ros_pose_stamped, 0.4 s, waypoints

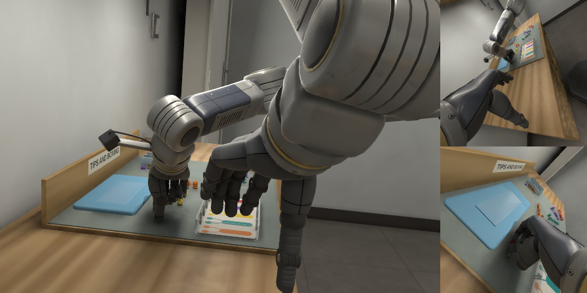R 540 38 8, 1 -3 -100, 27 -96 4, 0, tips 18 34 106, 19 56 108, 7 44 71, -10 41 62, -21 39 57. L 349 394 145, 8 -18 -98, -40 89 -20, 96, tips 15 12 123, 21 -106 124, 4 -106 125, -13 -107 122, -28 -104 102. Base. Camera 358 780 313, 10 -97 -21, -99 -11 8
right_pose: {position: {x: 0.5398, y: 0.0377, z: 0.0080}, orientation: {x: 0.990, y: 0.137, z: 0.003, w: 0.018}}
right_gripper: {position: 0.0004}
right_thumb: {thumb_x: 0.0176, thumb_y: 0.0342, thumb_z: 0.1061}
right_index: {index_x: 0.0186, index_y: 0.0557, index_z: 0.1078}
right_middle: {middle_x: 0.0067, middle_y: 0.0436, middle_z: 0.0706}
right_ring: {ring_x: -0.0096, ring_y: 0.0410, ring_z: 0.0624}
right_little: {little_x: -0.0213, little_y: 0.0393, little_z: 0.0566}
left_pose: {position: {x: 0.3492, y: 0.3936, z: 0.1452}, orientation: {x: -0.208, y: 0.973, z: -0.099, w: 0.021}}
left_gripper: {position: 0.0960}
left_thumb: {thumb_x: 0.0151, thumb_y: 0.0120, thumb_z: 0.1231}
left_index: {index_x: 0.0211, index_y: -0.1057, index_z: 0.1242}
left_middle: {middle_x: 0.0040, middle_y: -0.1062, middle_z: 0.1253}
left_ring: {ring_x: -0.0125, ring_y: -0.1069, ring_z: 0.1215}
left_little: {little_x: -0.0281, little_y: -0.1044, little_z: 0.1022}
base: {forward: 0.0000, left: 0.0000, turn_left: 0.000}

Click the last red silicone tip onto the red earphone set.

right_pose: {position: {x: 0.5396, y: 0.0371, z: 0.0181}, orientation: {x: 0.990, y: 0.138, z: 0.003, w: 0.018}}
right_gripper: {position: 0.0003}
right_thumb: {thumb_x: 0.0176, thumb_y: 0.0362, thumb_z: 0.1051}
right_index: {index_x: 0.0185, index_y: 0.0545, index_z: 0.1075}
right_ring: {ring_x: -0.0096, ring_y: 0.0413, ring_z: 0.0620}
right_little: {little_x: -0.0206, little_y: 0.0393, little_z: 0.0574}
left_pose: {position: {x: 0.3493, y: 0.3936, z: 0.1451}, orientation: {x: -0.208, y: 0.973, z: -0.099, w: 0.021}}
